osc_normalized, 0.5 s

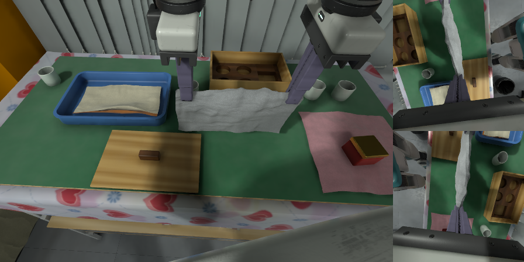R 380 -264 192, 7 -2 -100, 96 -26 7, 2. L 434 -60 192, 7 -2 -100, -96 27 -8, 2. Base. Head -12 53. Camera 142 -16 458, 58 -13 -80, -22 -98 0

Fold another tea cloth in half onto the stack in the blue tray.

[0.144, 0.377, 0.014, -0.021, -0.070, 0.000, 0.97, 0.138, 0.378, 0.018, -0.009, -0.067, 0.013, 0.97, 0.000, 0.000, 0.000, 0.000, 0.000]
